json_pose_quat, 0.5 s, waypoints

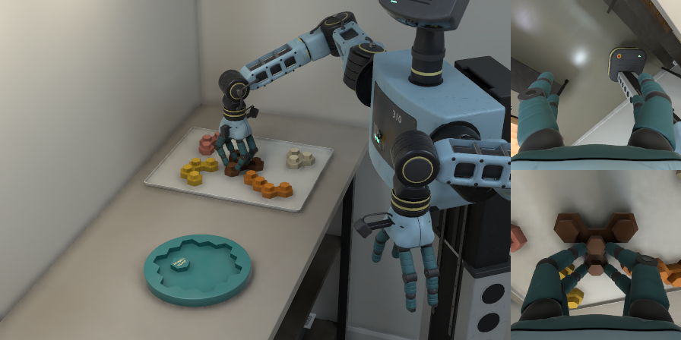R 305 -520 35, 0 0 -100, -58 81 0, 22, tips 18 -19 131, 19 19 131, -19 20 131, -19 -20 131. L 279 401 319, 0 0 -100, 0 -100 0, 112, tips 19 66 131, 19 -66 131, -19 -66 131, -19 66 131. Base. Camera 819 1384 1174, -24 -82 -51, -96 29 -1
{"right": {"position": [0.305, -0.520, 0.035], "rotation": [0.002, 0.305, -0.952, 0.001], "gripper": 0.022, "thumb": [0.018, -0.019, 0.131], "index": [0.019, 0.019, 0.131], "middle": [-0.019, 0.020, 0.131], "ring": [-0.019, -0.020, 0.131]}, "left": {"position": [0.279, 0.401, 0.319], "rotation": [0.000, 1.000, 0.000, -0.001], "gripper": 0.112, "thumb": [0.019, 0.066, 0.131], "index": [0.019, -0.066, 0.131], "middle": [-0.019, -0.066, 0.131], "ring": [-0.019, 0.066, 0.131]}, "base": [0.000, 0.000, 0.000]}

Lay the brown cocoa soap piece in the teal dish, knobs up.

{"right": {"position": [0.308, -0.516, 0.059], "rotation": [0.000, 0.301, -0.954, -0.001], "gripper": 0.007, "thumb": [0.018, -0.014, 0.129], "index": [0.019, 0.011, 0.128], "middle": [-0.019, 0.011, 0.128], "ring": [-0.019, -0.011, 0.128]}}
